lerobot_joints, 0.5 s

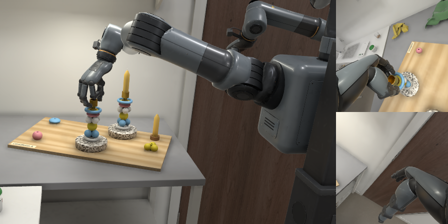R joints 101 38 -65 96 -110 93 -103, 499 87 1091, 0 0 -100, 100 0 0, 96, tips 17 -13 122, 29 106 123, 6 107 125, -18 107 121. L joints 53 113 -65 106 91 -95 137, 408 599 981, 11 -16 -98, 62 -76 20, 35, tips 17 -21 123, 26 -73 124, 6 -73 125, -13 -40 67. Torso joints 607. Base. Camera -884 686 1382, 92 -25 -31, -22 -97 11
{"right_j1.pos": 100.5, "right_j2.pos": 37.9, "right_j3.pos": -65.5, "right_j4.pos": 95.8, "right_j5.pos": -109.7, "right_j6.pos": 92.5, "right_j7.pos": -102.6, "right_grip.pos": 100, "right_thumb_x.pos": 16.8, "right_thumb_y.pos": -12.7, "right_thumb_z.pos": 121.9, "right_index_x.pos": 29.1, "right_index_y.pos": 106.0, "right_index_z.pos": 123.5, "right_middle_x.pos": 5.6, "right_middle_y.pos": 107.0, "right_middle_z.pos": 124.6, "right_ring_x.pos": -18.0, "right_ring_y.pos": 106.8, "right_ring_z.pos": 121.1, "left_j1.pos": 53.4, "left_j2.pos": 112.8, "left_j3.pos": -65.2, "left_j4.pos": 106.0, "left_j5.pos": 90.7, "left_j6.pos": -94.6, "left_j7.pos": 137.4, "left_grip.pos": 37, "left_thumb_x.pos": 16.9, "left_thumb_y.pos": -21.0, "left_thumb_z.pos": 123.1, "left_index_x.pos": 25.9, "left_index_y.pos": -72.5, "left_index_z.pos": 124.3, "left_middle_x.pos": 5.6, "left_middle_y.pos": -73.3, "left_middle_z.pos": 124.7, "left_ring_x.pos": -13.1, "left_ring_y.pos": -40.2, "left_ring_z.pos": 66.7, "t1.pos": 606.7, "forward.pos": 0.0, "left.pos": 0.0, "turn_left.pos": 0.0}

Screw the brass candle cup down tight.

{"right_j1.pos": 100.5, "right_j2.pos": 37.9, "right_j3.pos": -65.5, "right_j4.pos": 95.8, "right_j5.pos": -109.7, "right_j6.pos": 92.6, "right_j7.pos": -102.6, "right_grip.pos": 100, "right_thumb_x.pos": 16.8, "right_thumb_y.pos": -12.7, "right_thumb_z.pos": 121.9, "right_index_x.pos": 29.1, "right_index_y.pos": 105.9, "right_index_z.pos": 123.5, "right_middle_x.pos": 5.6, "right_middle_y.pos": 107.0, "right_middle_z.pos": 124.6, "right_ring_x.pos": -18.0, "right_ring_y.pos": 106.8, "right_ring_z.pos": 121.1, "left_j1.pos": 53.4, "left_j2.pos": 113.0, "left_j3.pos": -65.2, "left_j4.pos": 106.2, "left_j5.pos": 90.6, "left_j6.pos": -94.4, "left_j7.pos": 136.8, "left_grip.pos": 30, "left_thumb_x.pos": 16.9, "left_thumb_y.pos": -25.0, "left_thumb_z.pos": 124.1, "left_index_x.pos": 25.9, "left_index_y.pos": -68.5, "left_index_z.pos": 125.3, "left_middle_x.pos": 5.6, "left_middle_y.pos": -68.3, "left_middle_z.pos": 124.8, "left_ring_x.pos": -13.3, "left_ring_y.pos": -40.7, "left_ring_z.pos": 66.3, "t1.pos": 606.7, "forward.pos": 0.0, "left.pos": 0.0, "turn_left.pos": 0.0}
